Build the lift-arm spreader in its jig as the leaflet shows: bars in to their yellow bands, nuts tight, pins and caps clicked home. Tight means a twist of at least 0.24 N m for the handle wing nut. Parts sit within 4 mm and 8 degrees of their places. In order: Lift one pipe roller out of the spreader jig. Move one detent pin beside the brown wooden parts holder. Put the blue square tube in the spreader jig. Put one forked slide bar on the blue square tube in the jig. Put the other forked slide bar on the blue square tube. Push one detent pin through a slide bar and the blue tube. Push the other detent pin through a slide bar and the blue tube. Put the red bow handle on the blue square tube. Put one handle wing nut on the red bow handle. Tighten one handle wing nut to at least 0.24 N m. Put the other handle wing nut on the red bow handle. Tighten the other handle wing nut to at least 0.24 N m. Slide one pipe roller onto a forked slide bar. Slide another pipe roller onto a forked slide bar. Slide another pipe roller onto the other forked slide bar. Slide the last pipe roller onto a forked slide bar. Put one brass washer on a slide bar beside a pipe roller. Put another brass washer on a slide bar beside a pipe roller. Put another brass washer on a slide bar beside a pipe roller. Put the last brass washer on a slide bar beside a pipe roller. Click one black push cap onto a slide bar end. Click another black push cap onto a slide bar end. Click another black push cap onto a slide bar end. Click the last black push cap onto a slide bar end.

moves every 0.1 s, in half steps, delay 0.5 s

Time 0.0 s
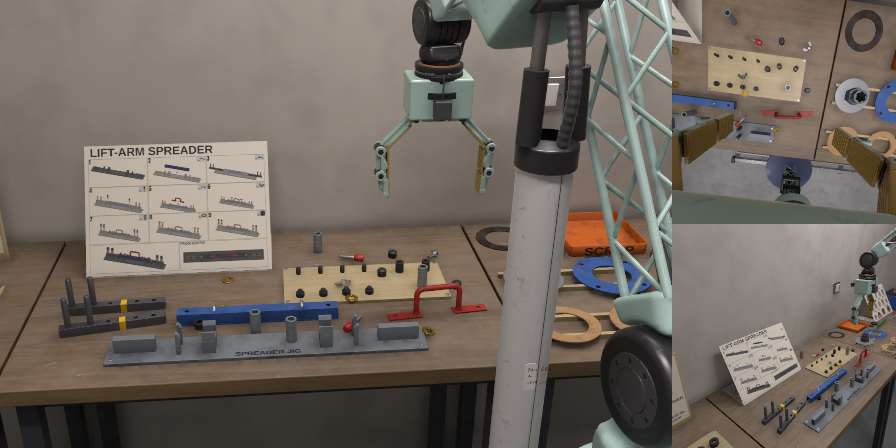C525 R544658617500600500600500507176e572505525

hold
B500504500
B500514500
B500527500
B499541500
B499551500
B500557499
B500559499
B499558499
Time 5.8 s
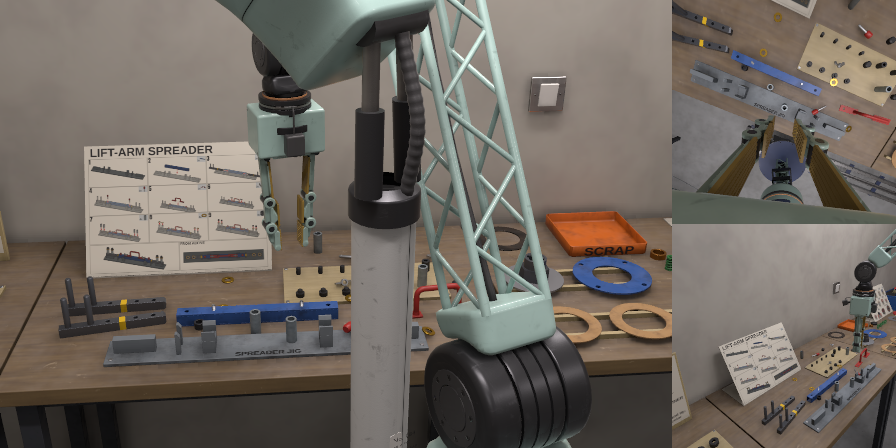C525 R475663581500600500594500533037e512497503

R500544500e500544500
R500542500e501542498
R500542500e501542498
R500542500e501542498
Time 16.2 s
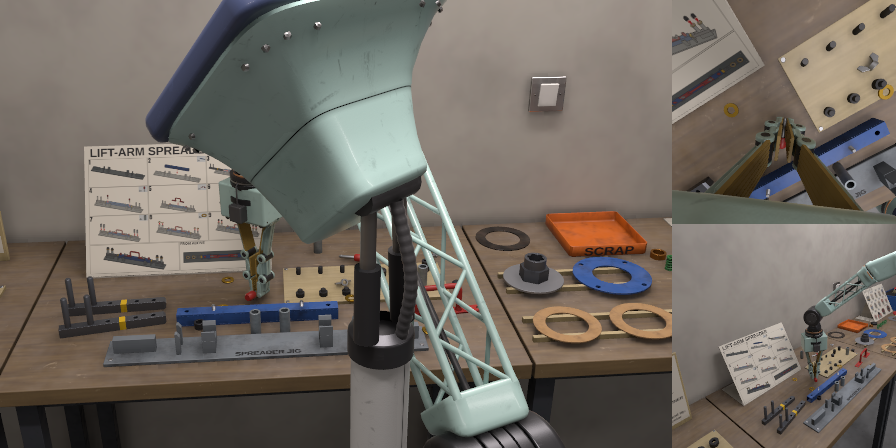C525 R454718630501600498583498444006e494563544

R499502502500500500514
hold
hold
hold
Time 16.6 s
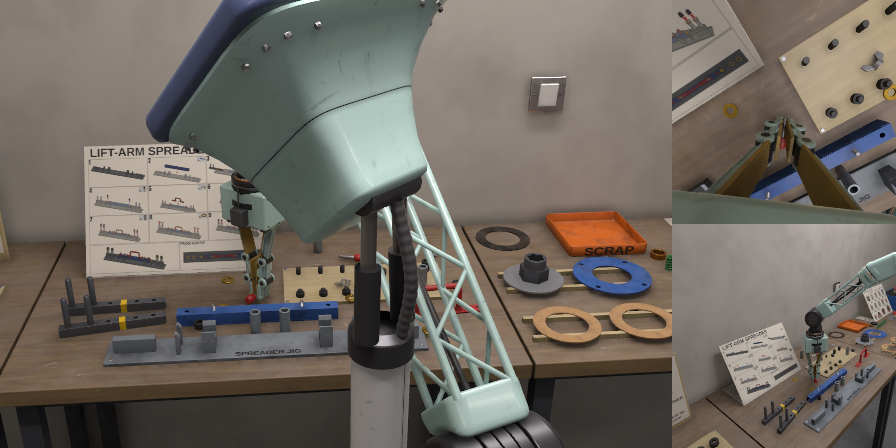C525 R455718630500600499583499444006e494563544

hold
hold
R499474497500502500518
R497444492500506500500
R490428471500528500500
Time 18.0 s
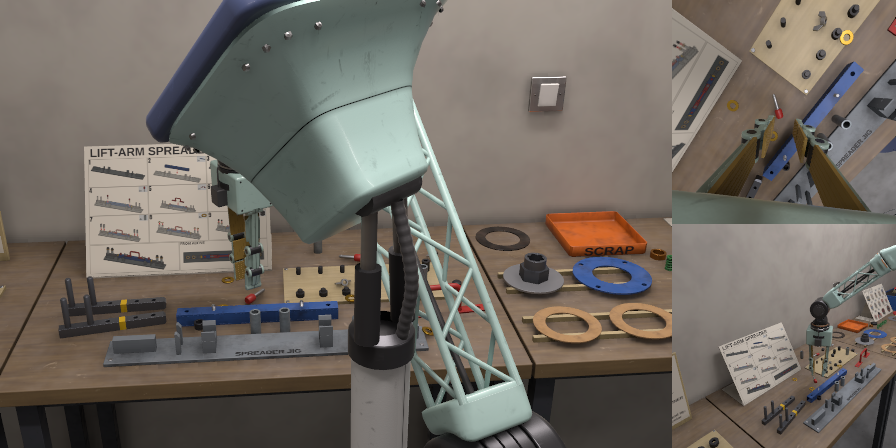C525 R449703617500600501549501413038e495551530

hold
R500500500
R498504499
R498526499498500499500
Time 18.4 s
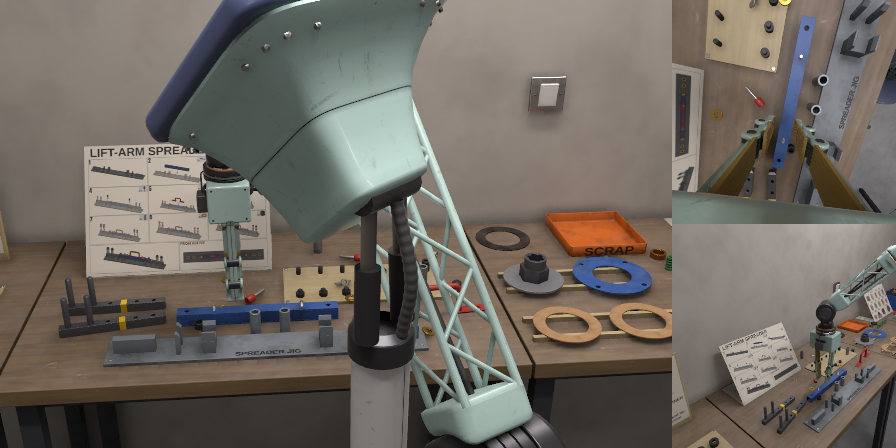C525 R444704606500600501511501401038e492548524

R498550499
R500560500
R500548500500502500500
R500528500
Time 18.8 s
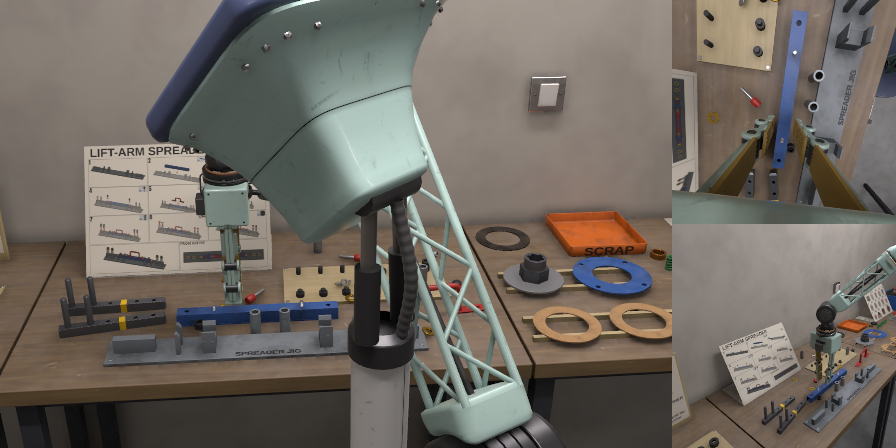C525 R444704605499600500508500400038e492548524

hold
R501498498
hold
hold
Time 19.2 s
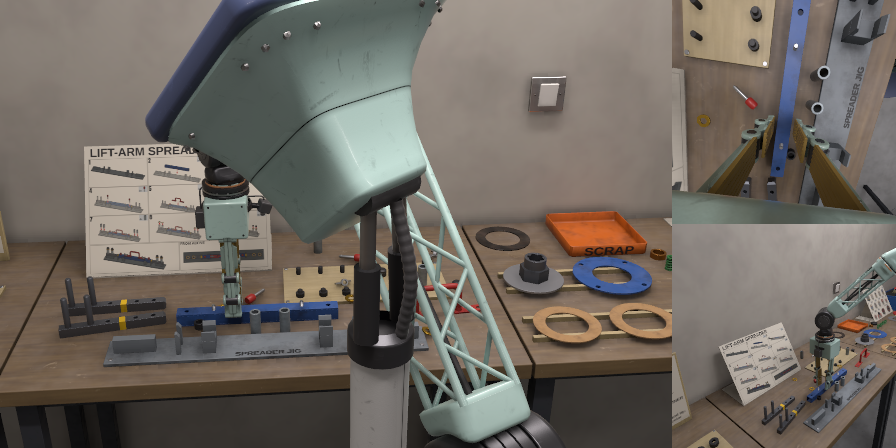C525 R444713605500600499508499400038e490552528

hold
R500500500500500500462
hold
hold
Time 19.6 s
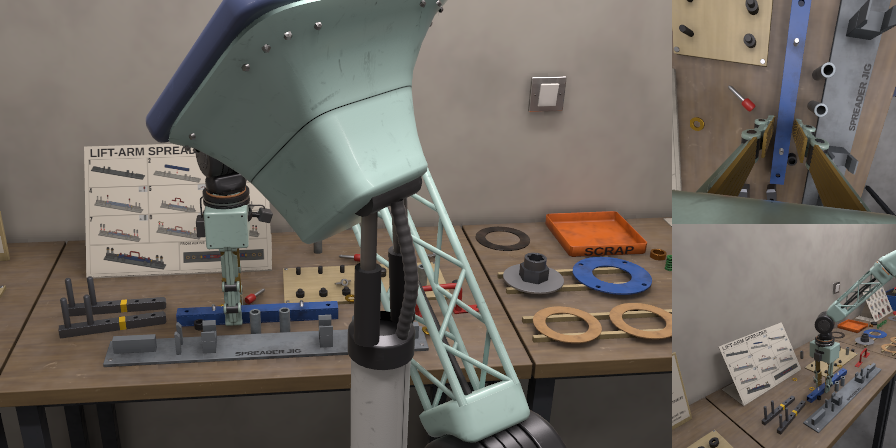C525 R444716605500600499507499400038e489553530

hold
hold
hold
R500480500
R500448500
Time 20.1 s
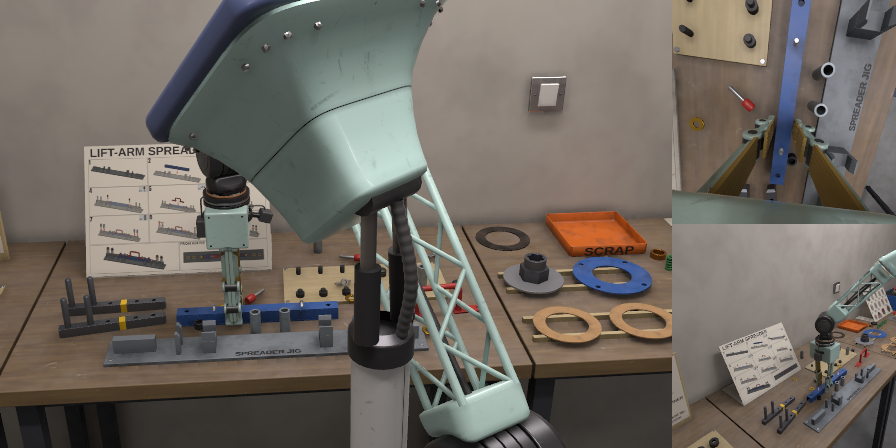C525 R444716605500600499507499400030e489553530

R505414485
R512402457501498498500
R522420426
R531448395
R531480395497500496500
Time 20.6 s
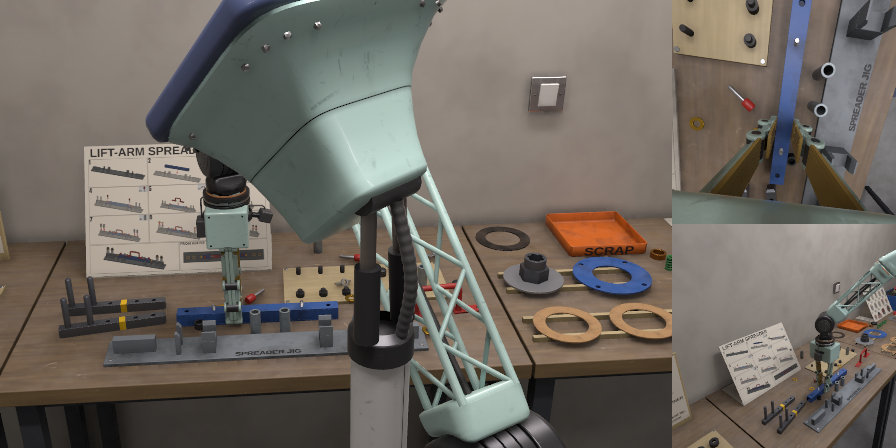C525 R444716605500600499508499400027e489553529

R525500421
R516510448
hold
R502502492
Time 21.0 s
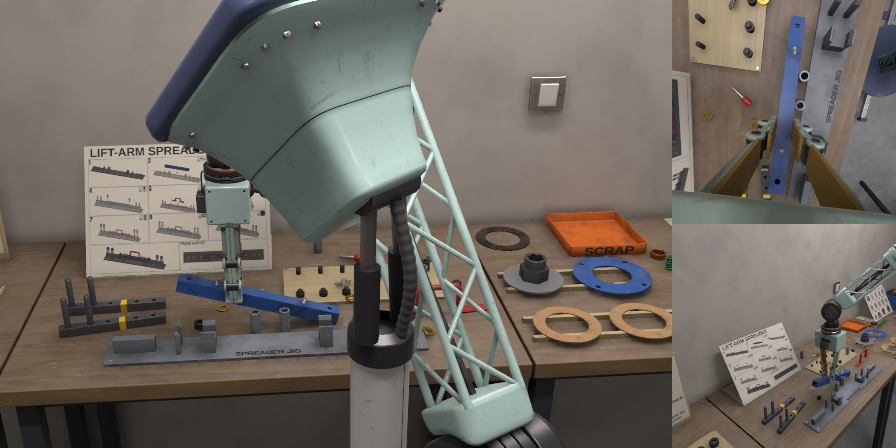C525 R446699597499600500509501400027e496542517

hold
hold
R498492521
R496488549
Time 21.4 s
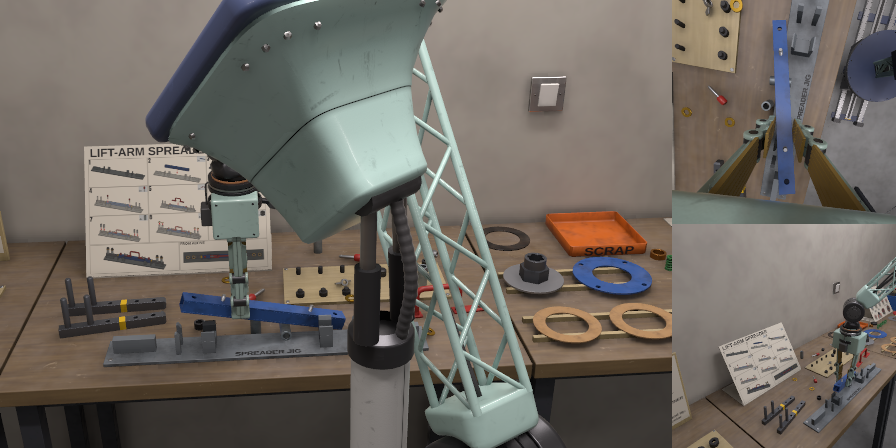C525 R451698580499600504512504401034e500534504

R495488569
R494492573
R492496576
R493500579
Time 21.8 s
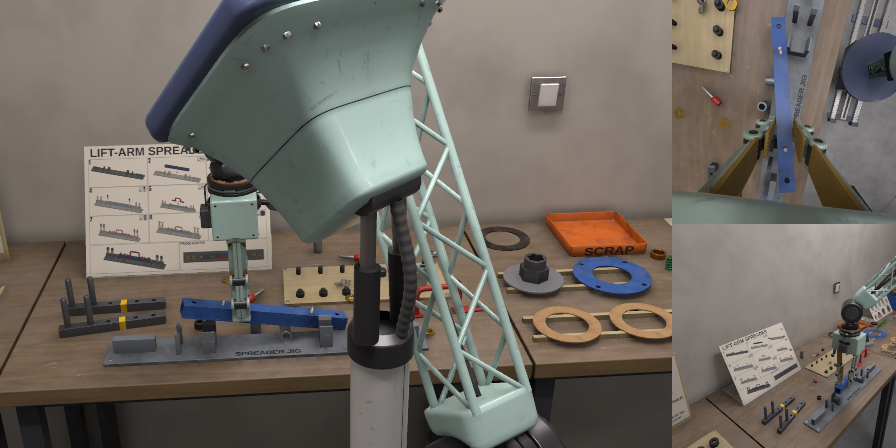C525 R451699579500600500512500401034e499535506

R494508573
R493520565
R495540542
R498556519
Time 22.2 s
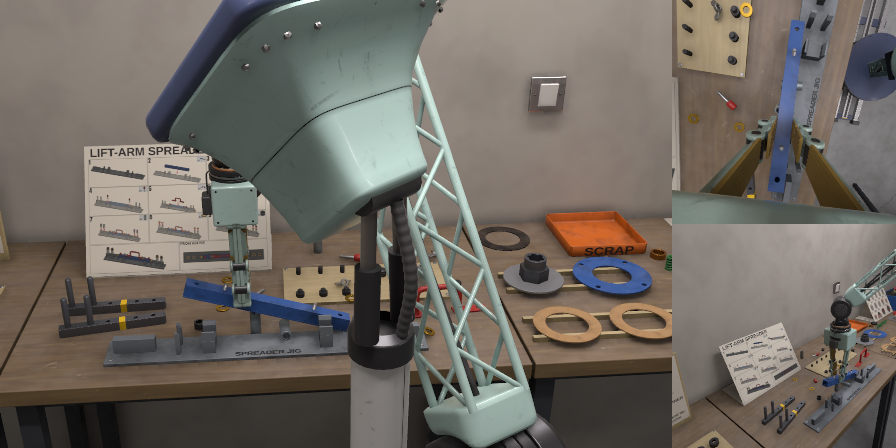C525 R450697591501600498509498400027e498539513

R501560503
R501558503
R501544498
R501530498
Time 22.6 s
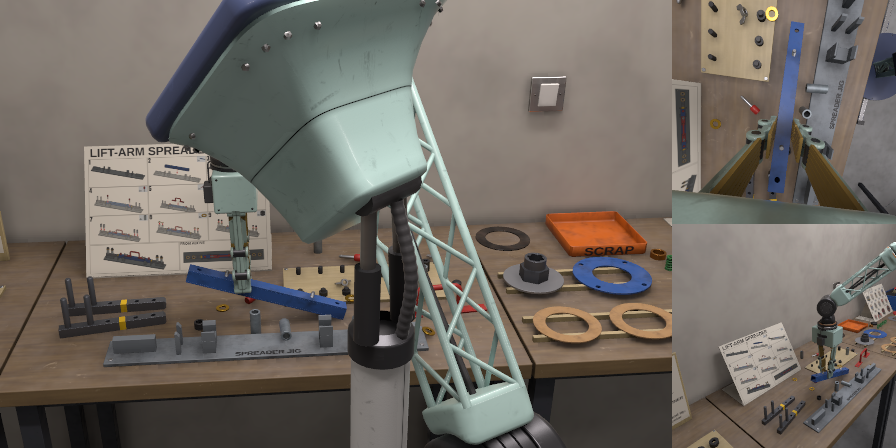C525 R449699606502600497508497400028e495547524

R501512498
R501508498
hold
hold
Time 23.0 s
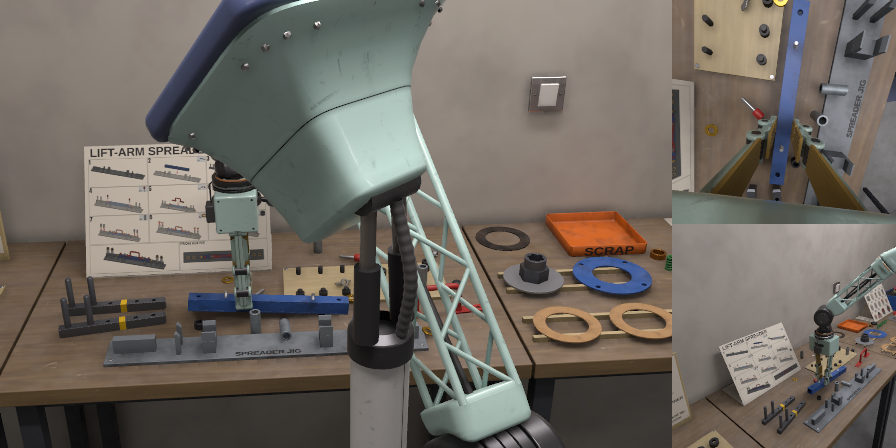C525 R449712609501600499508499400028e492552530

R501506498500500500514
R501502498
hold
R500498500
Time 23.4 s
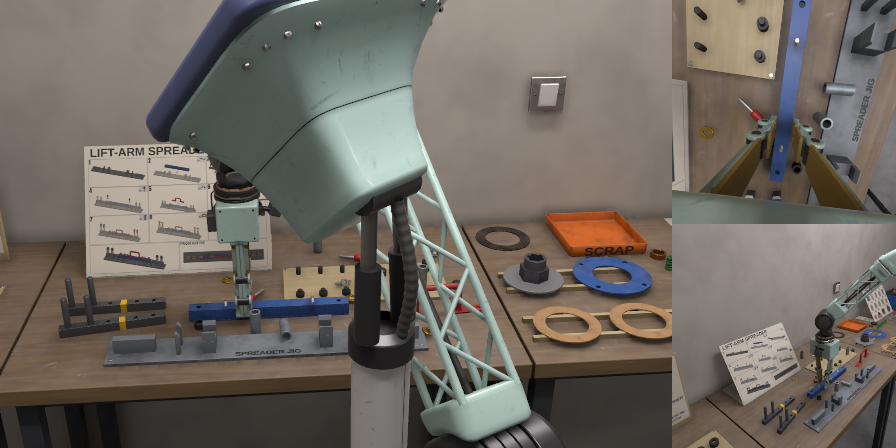C525 R449715609500600500509499400027e492553531

hold
hold
hold
R530502503
R557502506
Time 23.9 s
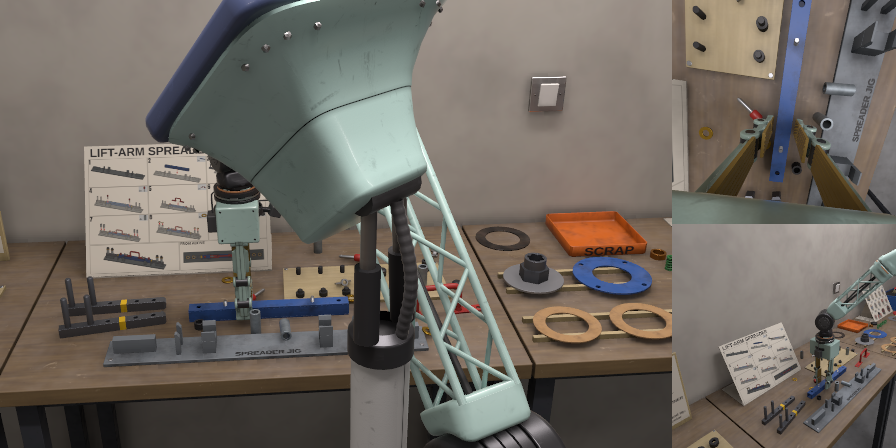C525 R449715609500600500509499400042e492553531

R566504506
R552506503
R530506503
hold
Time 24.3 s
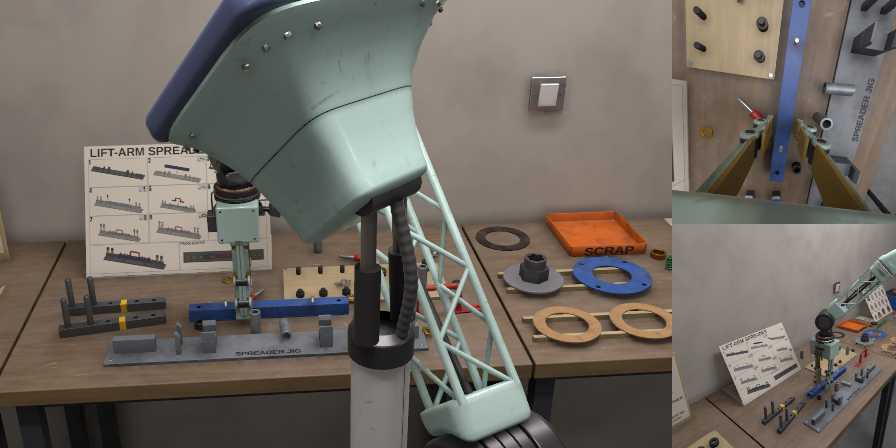C525 R449715609500600500509500400042e492553531

R502500501
R500500500
R500500500500500500460
R500500500500500500460
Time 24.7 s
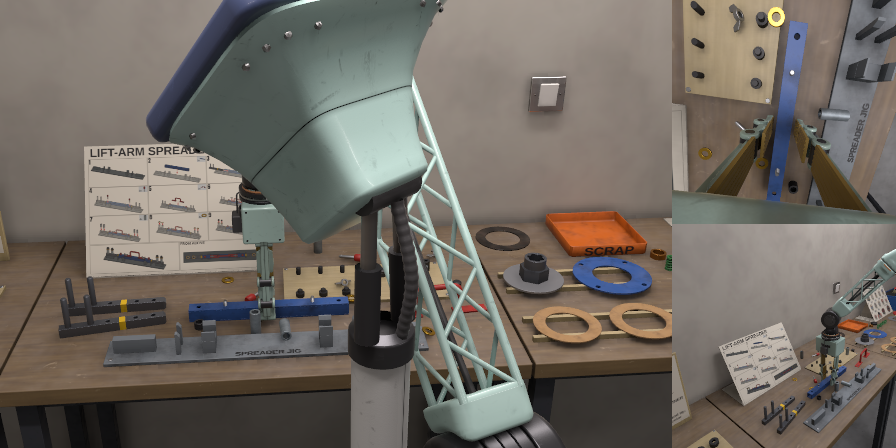C525 R461716610500600500508500400042e498551532

R500500500500500500460
R500500500500500500465
hold
hold
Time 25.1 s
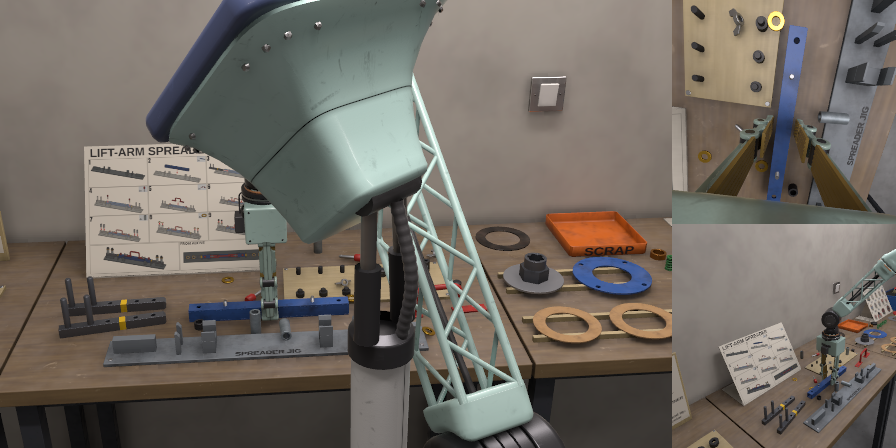C525 R462716610500600499509499400042e499551532

R500496500
R500472500
R499444497
R501414485
R501402465
R506424432
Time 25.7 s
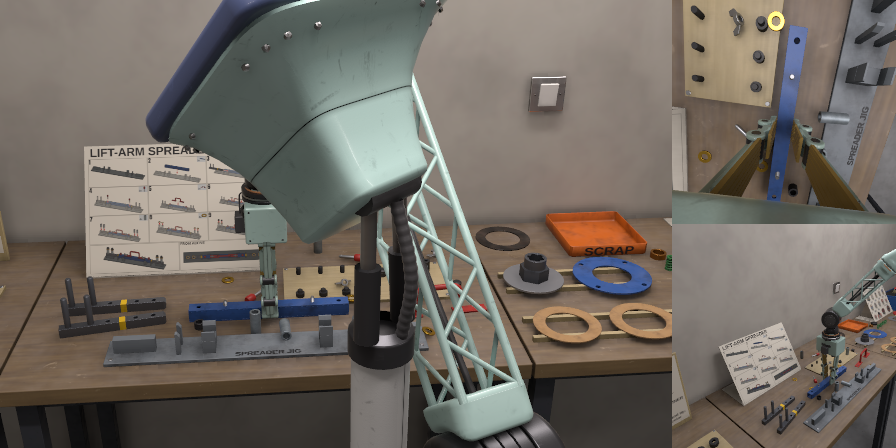C525 R462716610500600499509499400027e499551532

R507454408
R508480397
R507486399
R506500423
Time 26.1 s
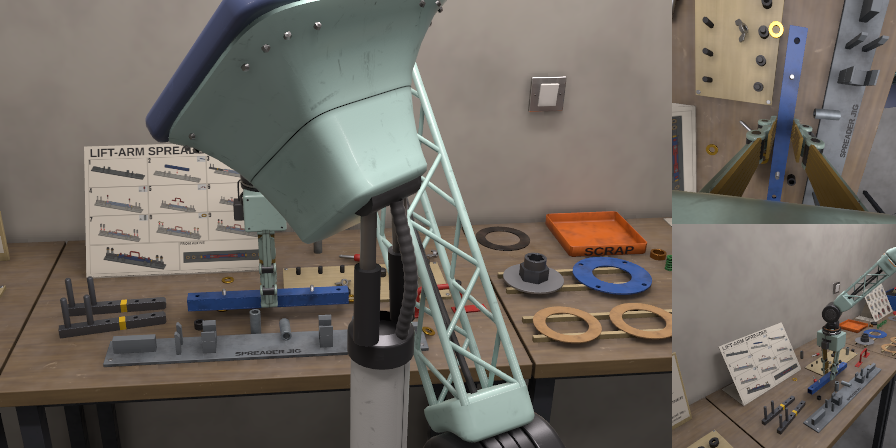C525 R462707609500600500509500400027e501547527

R504512451
R502510479
R501502494
hold
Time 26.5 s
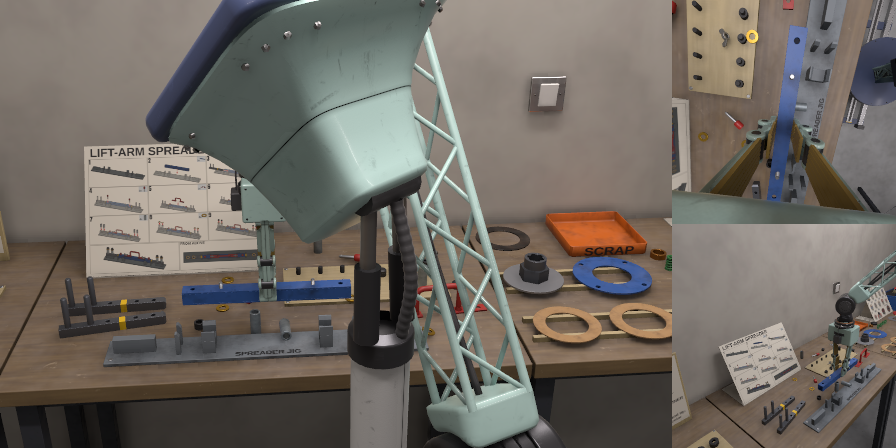C525 R463697592499600501508502400027e505536511

hold
R503516499
R503536499
R503544499
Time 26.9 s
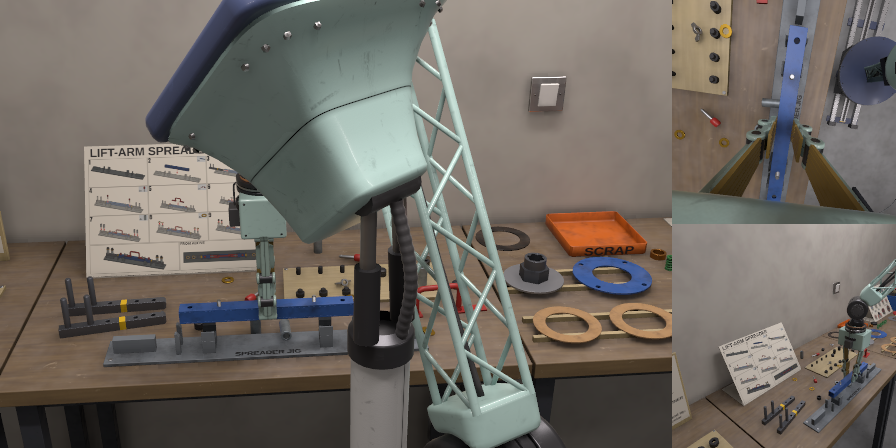C525 R464699580500600500509500400027e506533505

R501530498
R501514498
R503506499503500499500
hold
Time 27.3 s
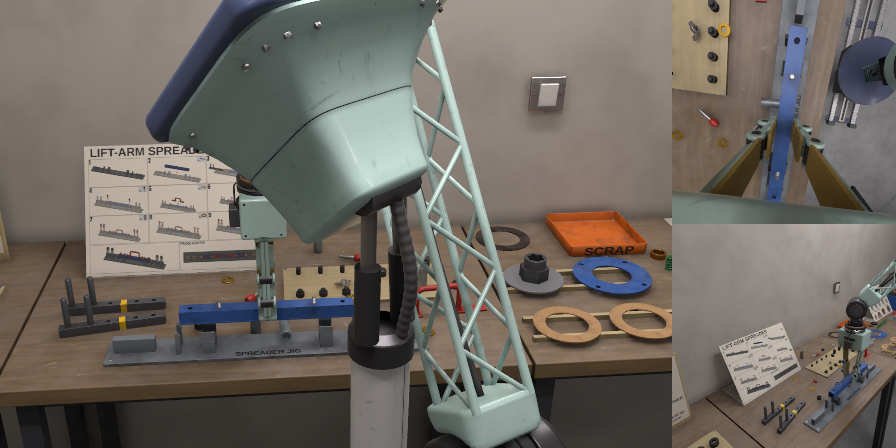C525 R464700580500600499509499400027e505533507

hold
R500494500500500500500
hold
hold
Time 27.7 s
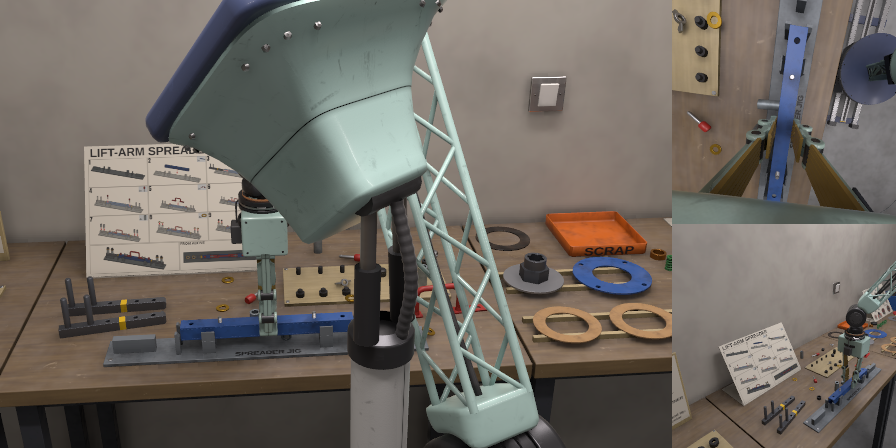C525 R464708580499600499508500400027e503536511

hold
hold
hold
hold
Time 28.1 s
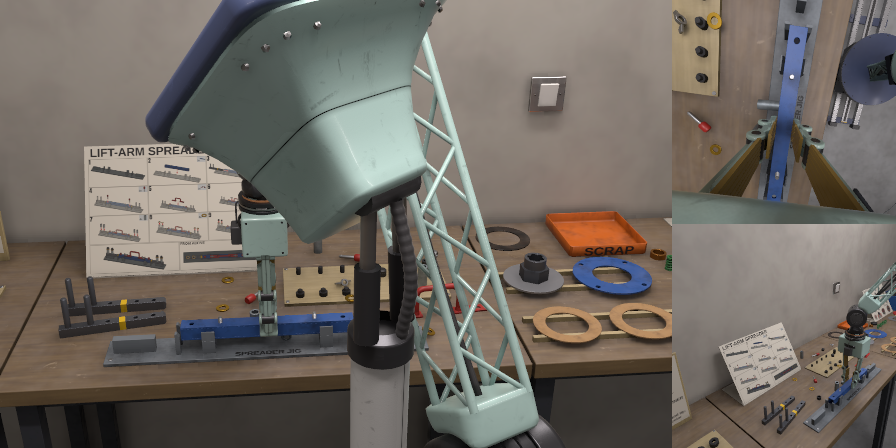C525 R464708580499600500508500400027e503536510

hold
R500494500500500500512
R500500500
hold
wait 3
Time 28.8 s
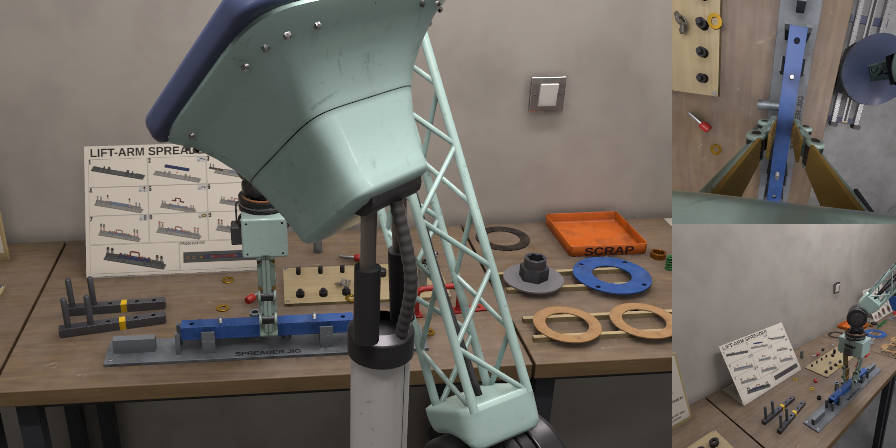C525 R464708580499600501508501400027e503536510

hold
R500494500500500500496
R495462502498500499500
R485426504
R456408508499496497500
R424414514501494498500
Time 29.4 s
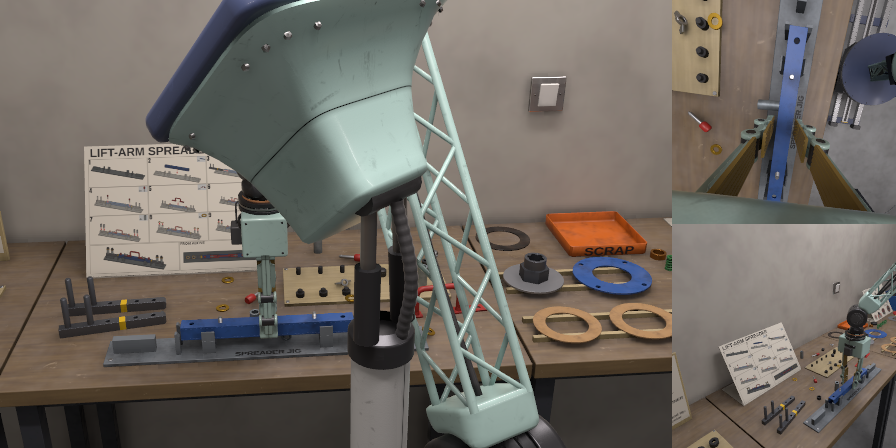C525 R464708580499600501508501400040e503536510

R393444519498494499500
R379474521498492499500
R369500527500492500500
R369506523499492502500
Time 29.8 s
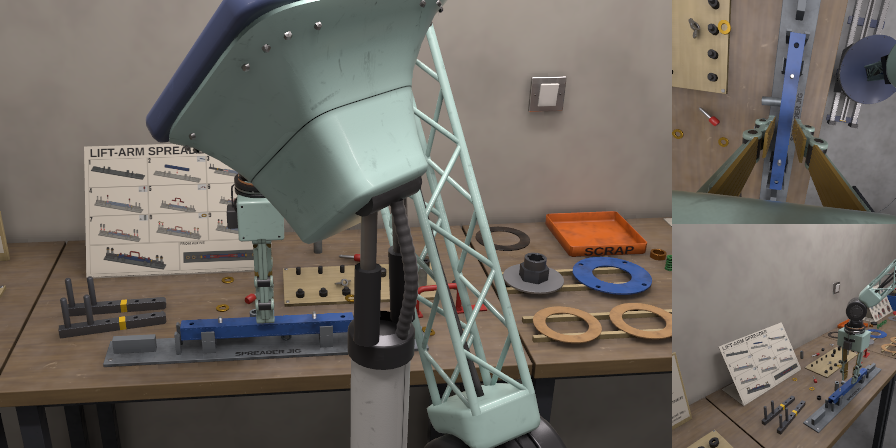C525 R462697581500600500509500400036e505533506

R368508525500492504500
R365510526500492504500
R368510525503492504500
R368512525503492504500
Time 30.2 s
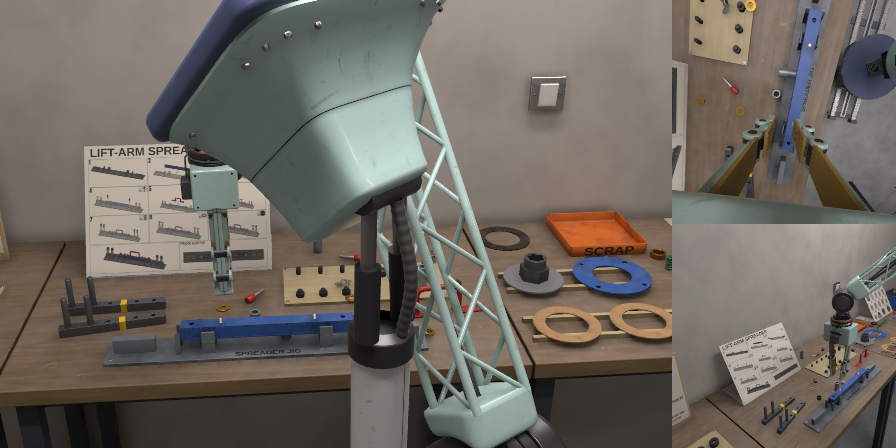C525 R439687585501600500514500401036e497535504

R373514523502490505500
R380516522502492505500
R403524517502494505500
R428528511502496505500
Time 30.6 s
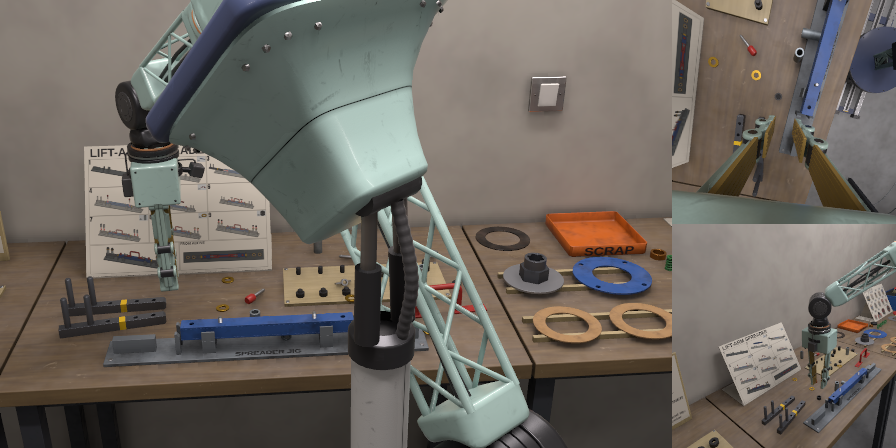C525 R412688590502600499519499402036e481545512

R463522508
hold
hold
R498500499
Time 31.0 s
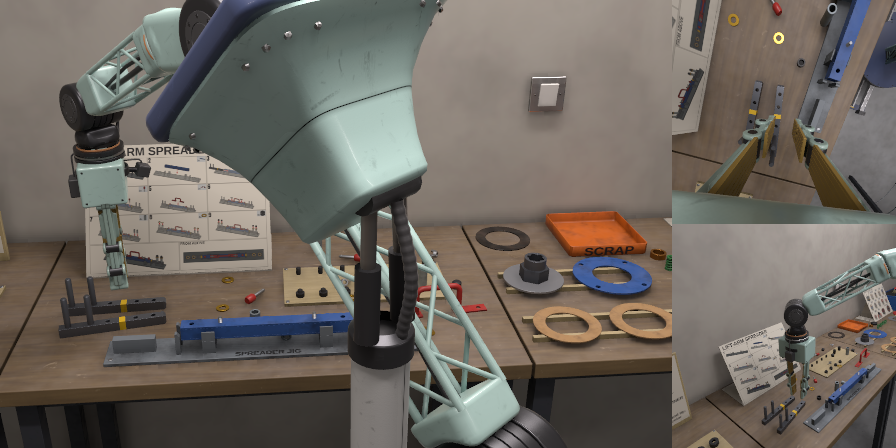C525 R387690595502600499524499403036e464559518

hold
hold
hold
R501500498
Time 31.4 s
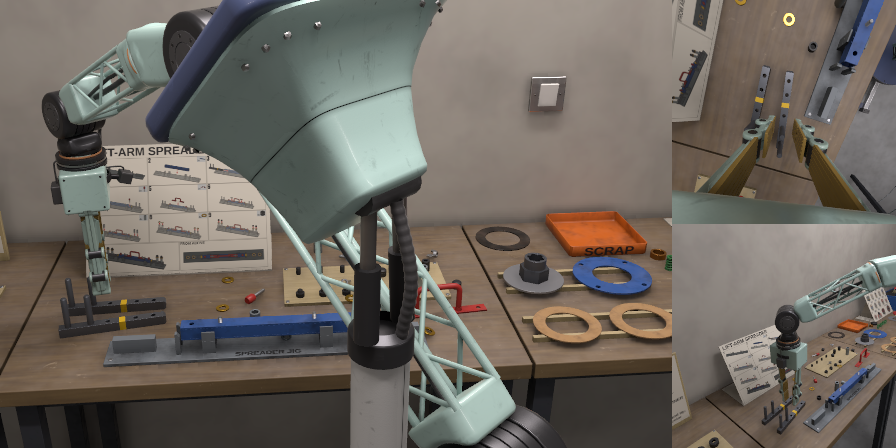C525 R380694597501600500526500403036e458565521

hold
hold
hold
R497524501
R497550501
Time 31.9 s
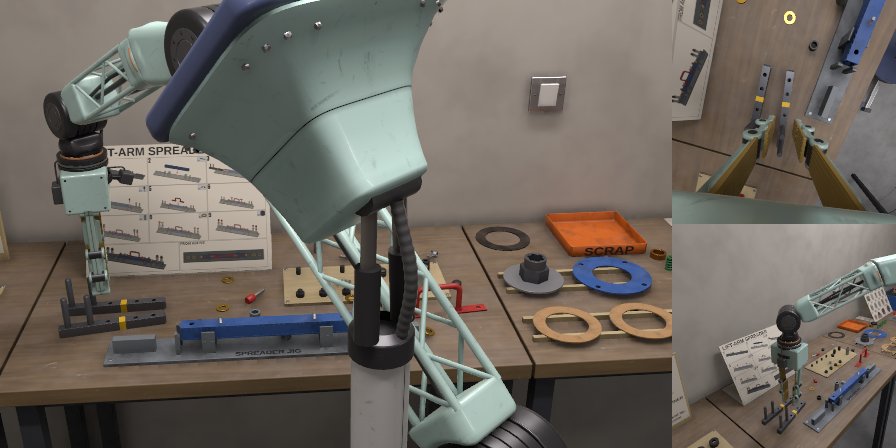C525 R380694597500600500526500403036e459565520

R497568501499498497500
R500564500
R498558499
R500554500
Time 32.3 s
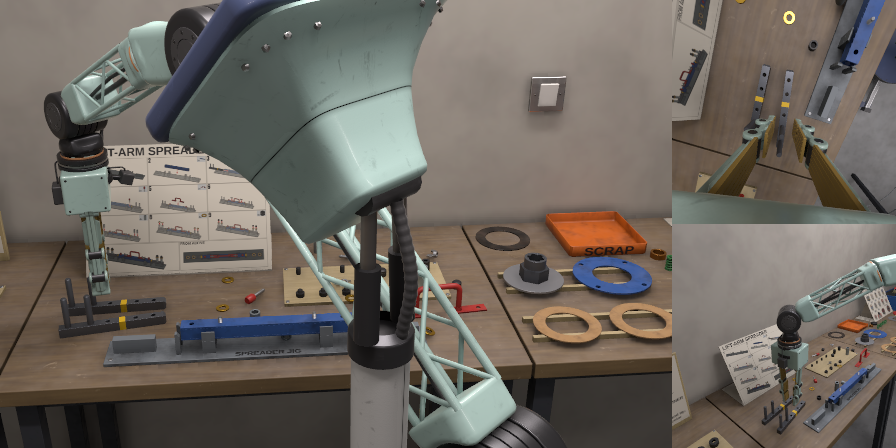C525 R380694596500600500526500403036e459564520

R500550500
R500542500
R500524500
hold
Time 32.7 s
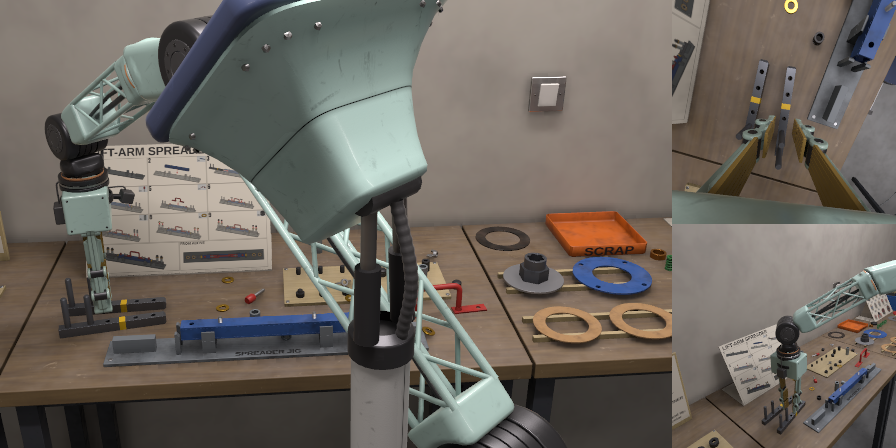C525 R380706597501600499527499404036e455570523

hold
hold
hold
R500500500500500500464
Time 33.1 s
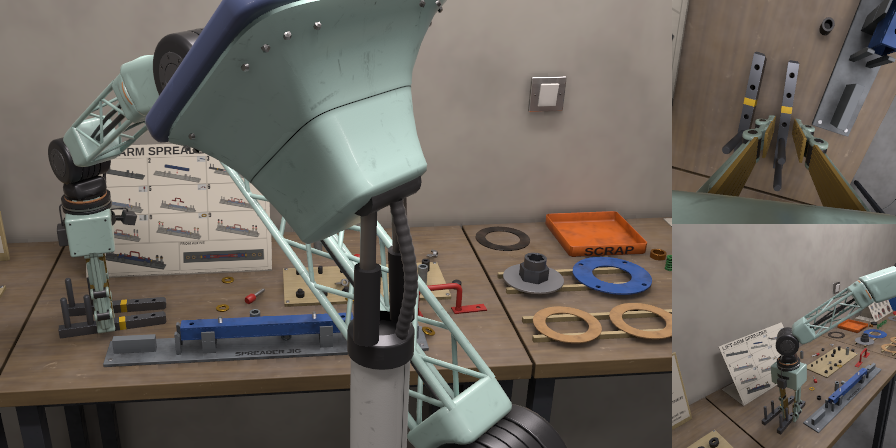C525 R380716597501600499527499404036e453574525

hold
hold
hold
hold
hold
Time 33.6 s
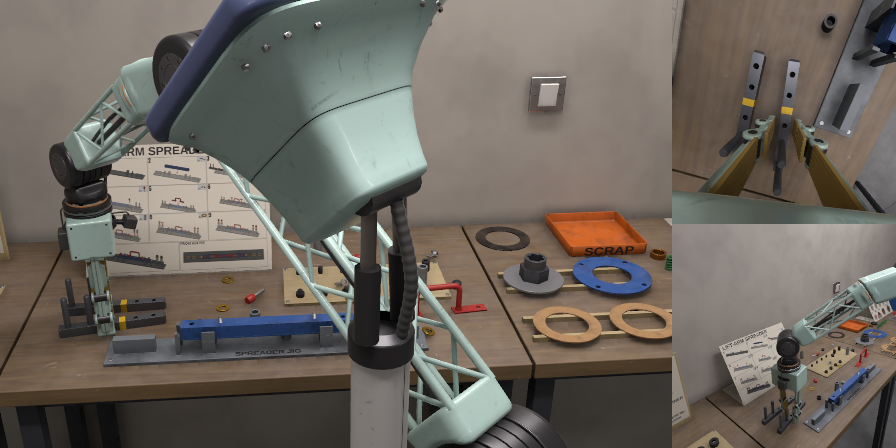C525 R380717597501600500527500404036e453574526

R501496498
R504470491500502500500
R510440480500506500500
R521416452500510500500
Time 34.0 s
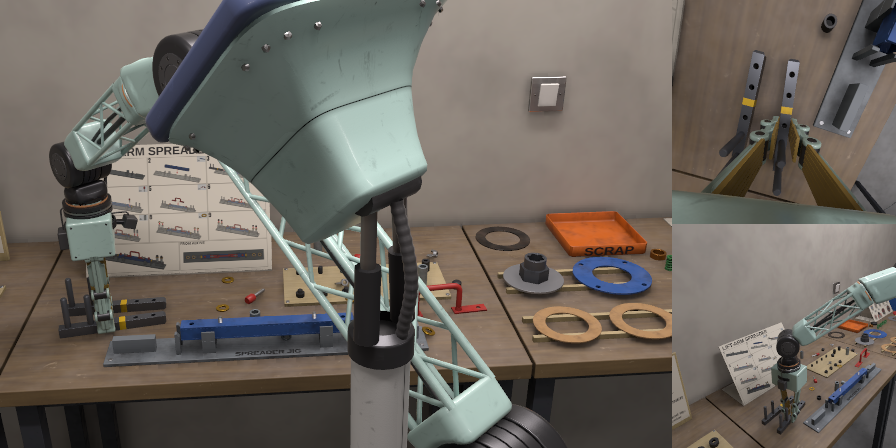C525 R380717597501600500526500404019e453574525

R531414426500516500500
R538426409500520500500
R536442413498520499500
R527488440495512496500
R513526469495506496500
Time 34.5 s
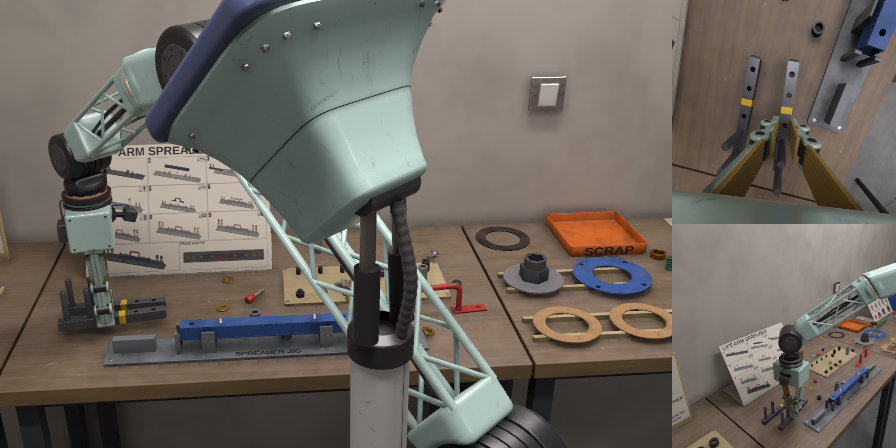C525 R381710594500600500523500403019e455570523

R503532490
R501510498
hold
hold
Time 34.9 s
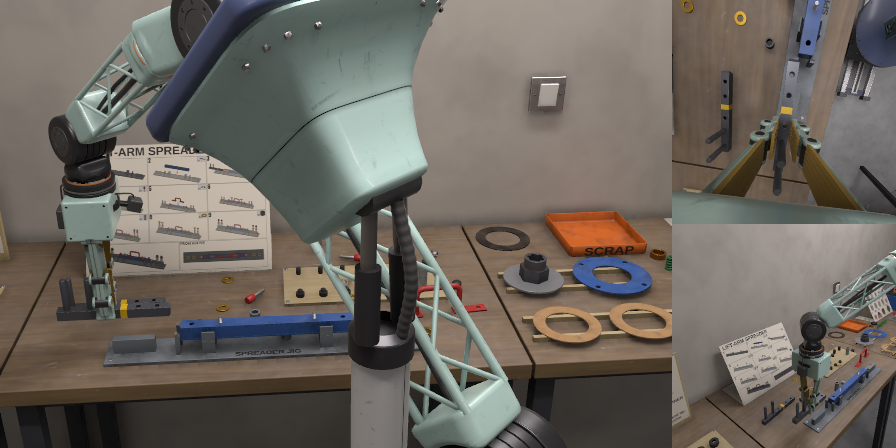C525 R388697576499600502510502401019e464553509

hold
R500496500
hold
hold
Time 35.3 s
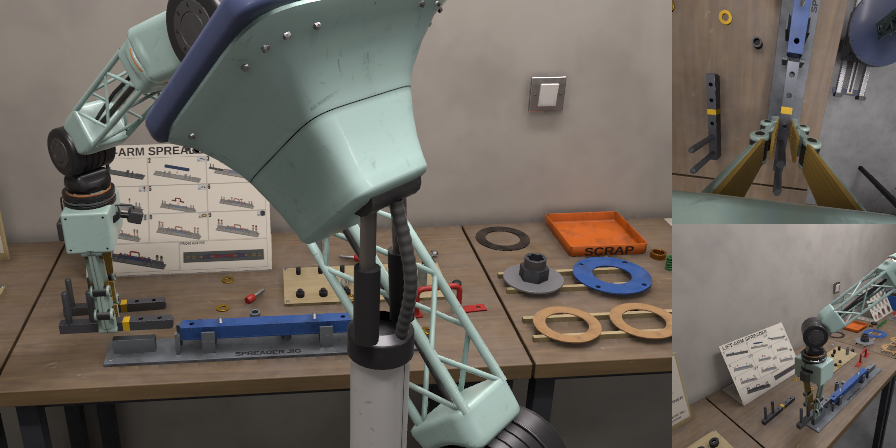C525 R389702574501600500509500400019e463554508

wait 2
R503514499
R507530499
R515528501
R524508501
R530496501
R534496503
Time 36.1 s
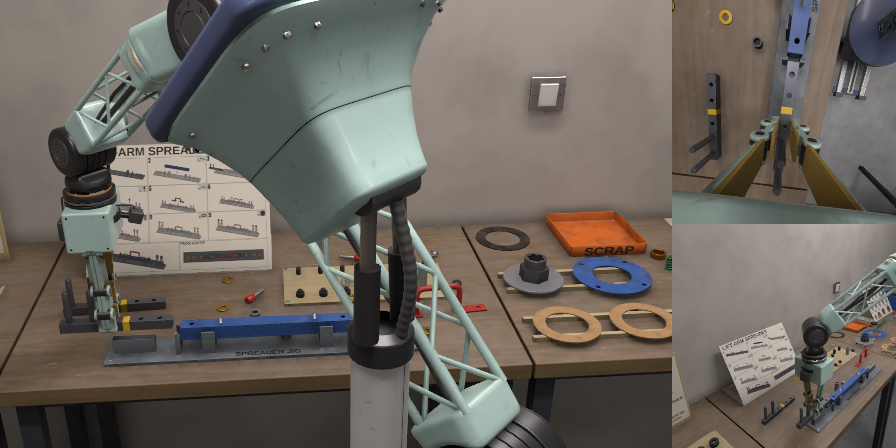C525 R389702574501600500509500400019e463553508

R543496503499502497500
R550496507
R553496506
R551496505
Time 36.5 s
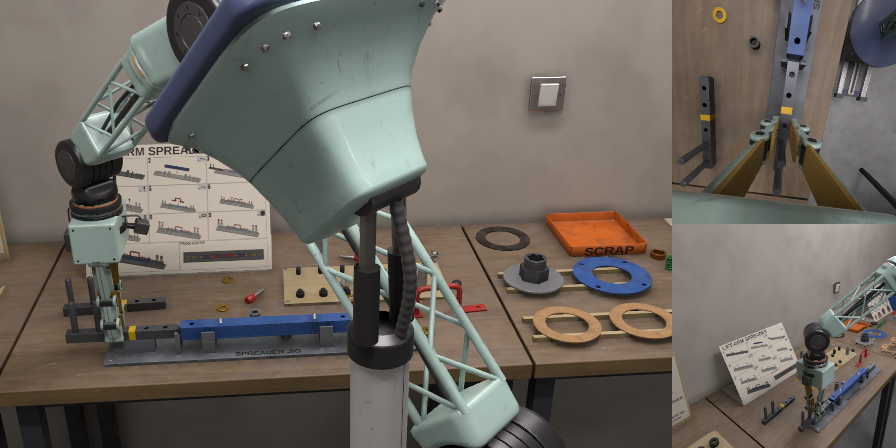C525 R392708574501600500509500400019e463554510

R552496503
R547496505
R530498501
hold
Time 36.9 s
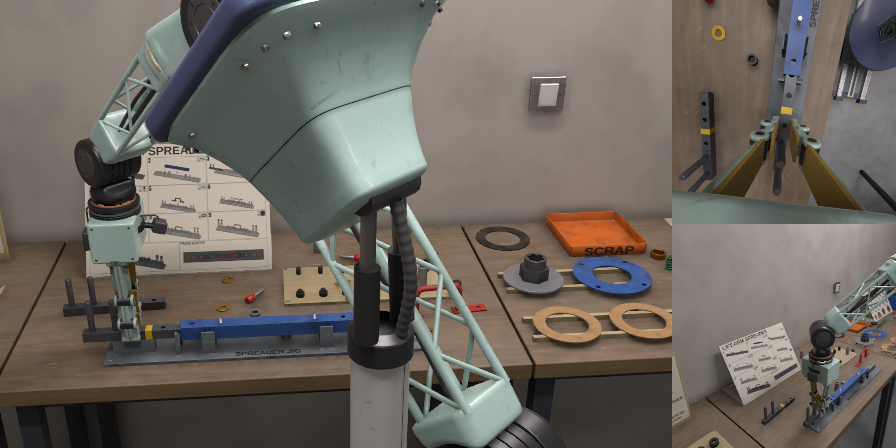C525 R401707575500600500508500400019e468551510

hold
hold
R496496500
R494496499
